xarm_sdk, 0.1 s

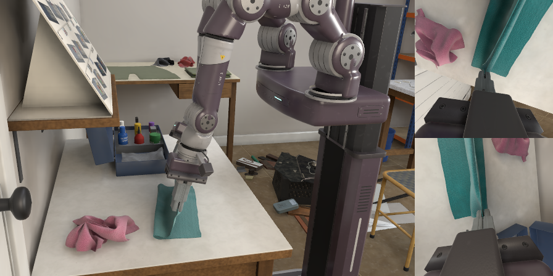R 439 10 80, 46 25 -85, 88 -6 46, 5. L 469 249 82, 25 4 -97, -97 0 -25, 2. Base. Camera 612 1099 574, -23 -91 -35, -97 23 3
right.set_servo_cartesian([439.1, 9.7, 80.4, 151.4, -14.4, 93.6])
right.set_gripper_position(44)
left.set_servo_cartesian([469.4, 249.5, 82.4, -165.3, 2.2, -89.5])
left.set_gripper_position(17)
base.move(0.0, 0.0, 0.0)

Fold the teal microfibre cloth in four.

right.set_servo_cartesian([457.8, 5.8, 98.7, 152.3, -13.0, 92.9])
right.set_gripper_position(0)
left.set_servo_cartesian([490.2, 248.0, 103.3, -164.9, 2.2, -89.5])
left.set_gripper_position(30)
base.move(0.1, -0.1, 0.0)
